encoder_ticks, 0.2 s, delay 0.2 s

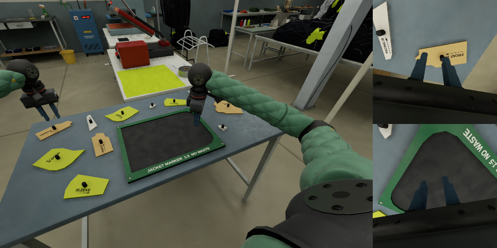R joints 40 60 -31 126 78 -113 3, 607 -365 82, 0 0 -100, -74 67 1, 30. L joints 87 33 -86 75 -93 92 -138, 951 195 83, -1 0 -100, 0 100 0, 30. Torso joints 584. Base. Camera 138 -44 527, 67 -38 -63, -49 -87 0
2500,2726,1699,3480,2932,759,2087,30,3040,2418,1069,2896,991,3092,477,30,584,0,0,2048

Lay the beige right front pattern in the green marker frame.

2616,2587,1563,3436,2887,731,2013,30,3016,2412,1060,2842,973,3059,430,30,584,0,0,2048
